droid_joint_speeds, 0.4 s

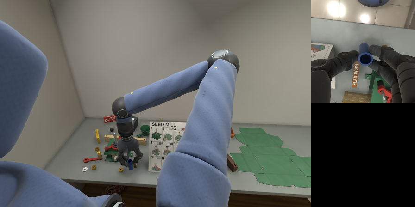R joints 110 19 -112 132 -66 3 102, 504 -1 109, 0 0 -100, -17 99 0, 16, tips 0 -19 176, 15 20 178, -15 19 178. Torso joints 682. Base. Camera 10 -239 798, 84 16 -51, 19 -98 -1

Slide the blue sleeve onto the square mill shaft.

[0.20, -0.06, 0.15, -0.19, -0.03, 0.36, -0.03, 0.99, 0.000, 0.000, 0.000, 0.000, -0.003, 0.000, 0.000, -0.003, 0.000, 0.002, 0.000, 0.000, 0.000]
